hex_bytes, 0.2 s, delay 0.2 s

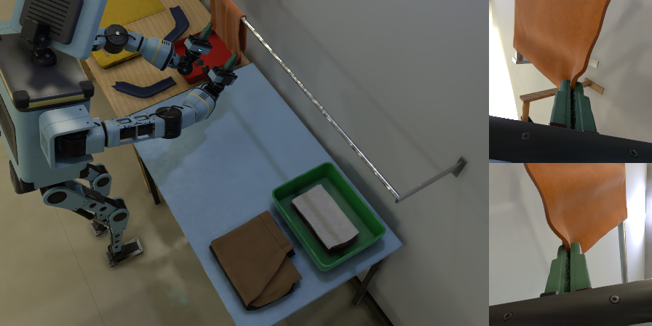R -42 1376 1401, 56 -76 33, -66 -65 -39, 3. L -147 1376 1577, 57 -75 32, 64 66 39, 3. Base. Camera 1730, 0 84 55, 100 1 0

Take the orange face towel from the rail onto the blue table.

80786D7A889A7F27E9FF48097A879C7647F77FDFFF800800800
